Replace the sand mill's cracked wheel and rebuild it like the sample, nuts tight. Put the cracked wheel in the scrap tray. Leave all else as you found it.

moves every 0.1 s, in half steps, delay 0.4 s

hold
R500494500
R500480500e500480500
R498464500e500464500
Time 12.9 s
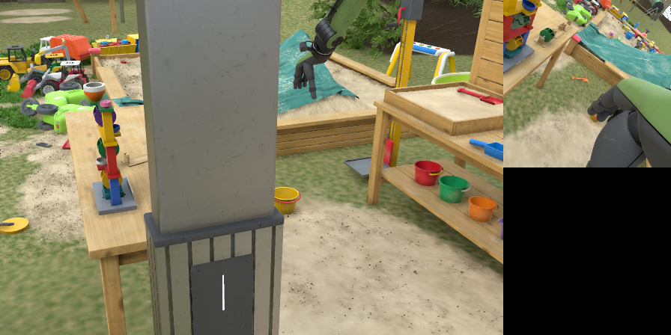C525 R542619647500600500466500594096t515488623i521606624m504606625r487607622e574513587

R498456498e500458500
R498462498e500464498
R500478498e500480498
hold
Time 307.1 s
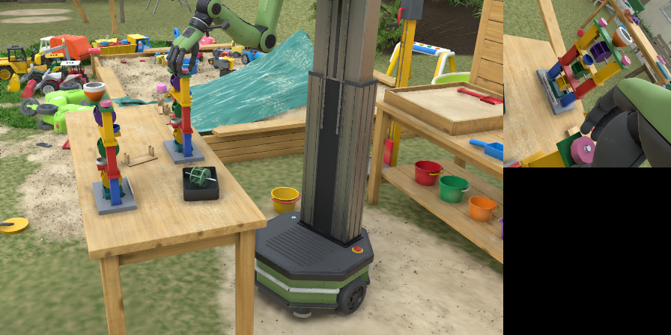C525 R445614688481597512444499417038t515520624i521573626m504573626r488573621e512600748

hold
Rt500504501i500495500m500495500r500496500
Rt500512501i500487500m500488500r500488500
Rt500512500
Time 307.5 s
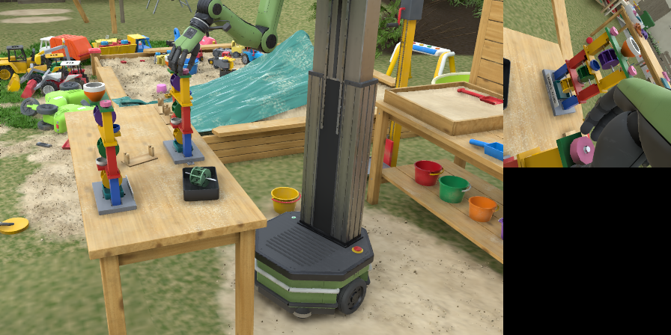C525 R444614687476596513450499414038t515520624i521573626m504573626r488573621e512600748

Rt500504499i500497499m500500499r500495500
Rt502513495i500497497m500502498
Rt503524491i500490495m500498497
Rt503529489i499486495m500494498
Rt503527490
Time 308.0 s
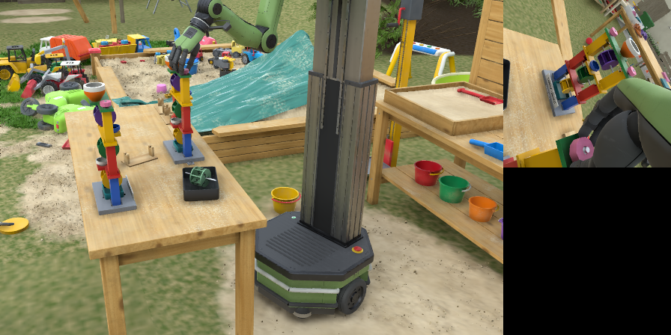C525 R445614687476596513450499414024t514525626i521564626m504563626r488563621e512600748

Rt504528490i499483495m500494498r500498500
Rm501493498
hold
Rt505529489
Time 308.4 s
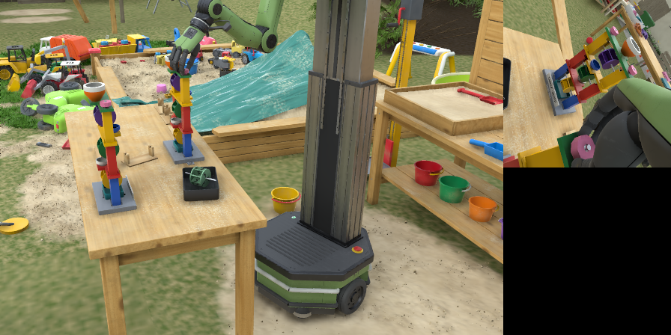C525 R445614688476596513450499414021t514528624i521565624m504564624r487564622e513600748

R498498498499506496500
R496498497496514491500
R494498499493522486500
R494498499489528485500
R494498499487530485500
R492498500487532485500
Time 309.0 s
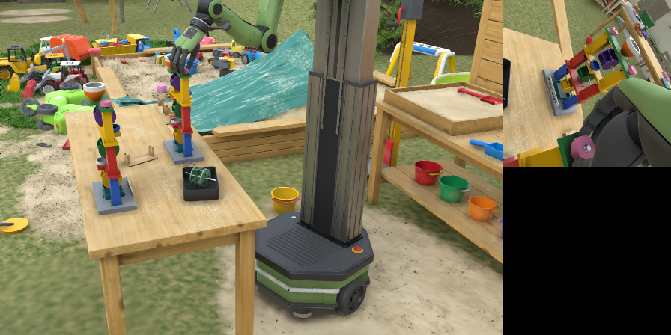C525 R445614688478597513447500415021t514527624i521564625m505563624r487562622e512600748

R492498500487532485500t508530489i499486495m500493497
R491498502486532487500
R491498502484532487500
R491498504484532489500
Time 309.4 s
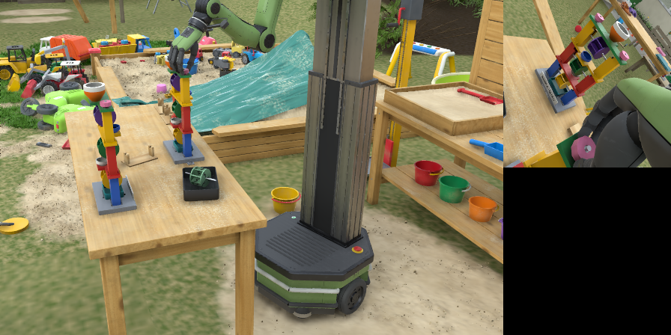C525 R445614687490599508433499426021t512527624i521563625m505564624r487562622e510600748

R491498504484532491500t510529489i499488496m500491497
R493498507484530491500
R493498507485526493500t513529490
R493498505487522495500
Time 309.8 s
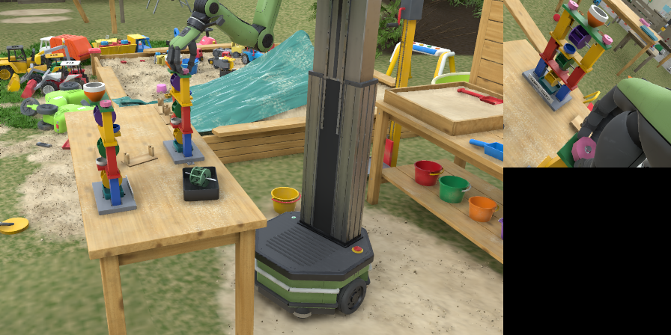C525 R445614687501600499418500443020t511528624i521562624m505565624r487562622e509599749

R493498505493514496500
hold
Rt514528490i497487495m500489496
hold
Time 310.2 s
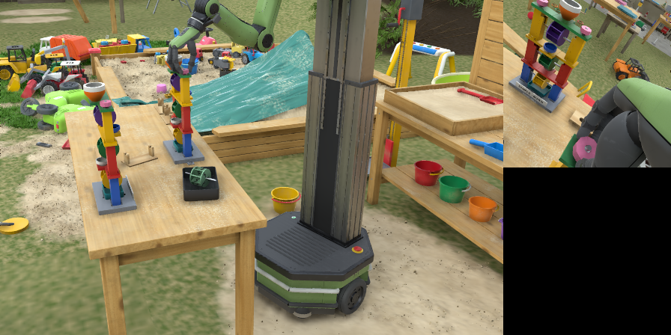C525 R445614687506599488409500458020t510528623i523562625m504565624r487562622e509600751

R498500502500500500500
hold
Rt513528489
hold
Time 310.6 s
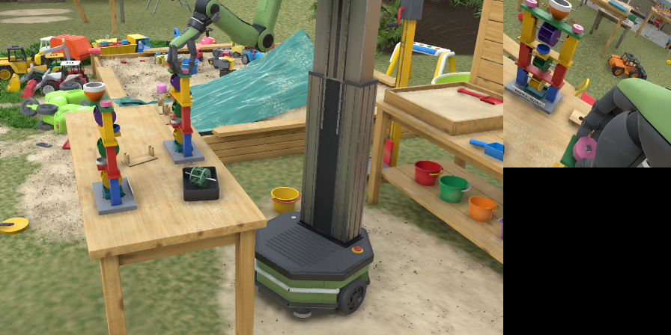C525 R445614687507599485408501461020t511529624i522562625m504565624r487562622e509600752

R500500500500500500500
hold
hold
hold
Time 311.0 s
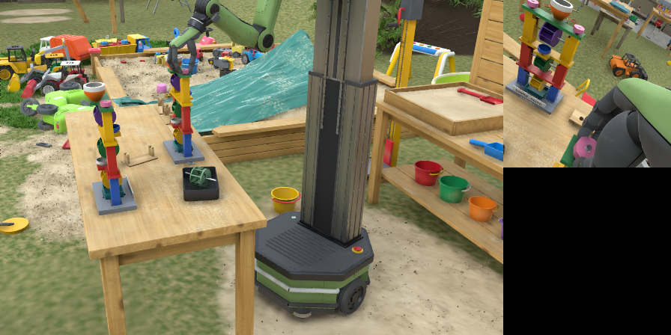C525 R445614687507599486408501461020t514529624i521563625m503565624r487562622e509600751

Rt511526490
Rt506513497i499494498m501495498
Rt500499500i500501500m500499500
Rt500498500i500502500m500501500r500502500
Rt500498500i500503500m500502500r500504500
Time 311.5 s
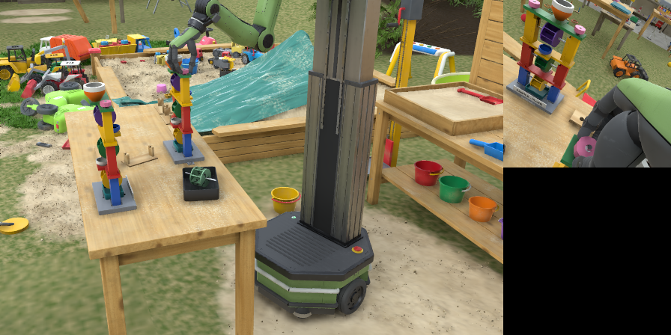C525 R445614687507599486408500460020t514529624i521563625m503565624r487562622e510600751

Rt501497500i500503500m500504500r500505500
Rt501493500i500507500m500508500r500510500
Rt501494500m501506501
Rt500497500m501502501
hold
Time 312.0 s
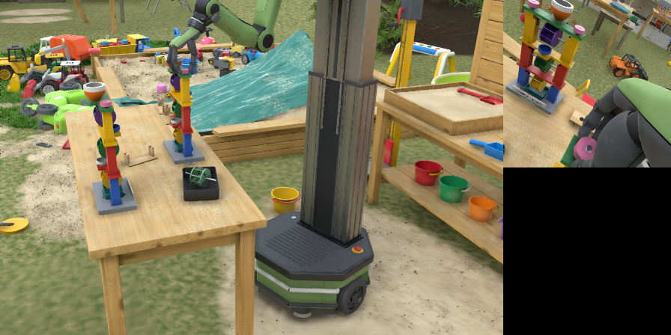C525 R445614687507599486408501460026t514526624i522566625m503568624r487564622e509600751

hold
hold
R498498502502496502500
R494498501505492505500
